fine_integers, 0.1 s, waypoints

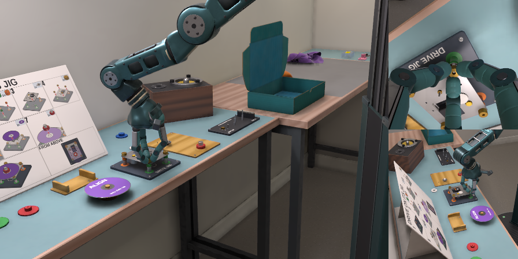R 496 -110 52, 0 -1 -100, 100 -4 0, 9, tips 0 -12 153, 11 7 152, -11 6 152. Base. Camera 272 1090 543, 7 -94 -32, -100 -7 -3
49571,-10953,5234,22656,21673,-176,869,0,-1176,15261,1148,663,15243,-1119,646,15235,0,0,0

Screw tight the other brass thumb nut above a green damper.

49707,-11085,5188,28966,12120,-40,0,0,-553,14999,475,278,14913,-504,303,14954,81,0,-3
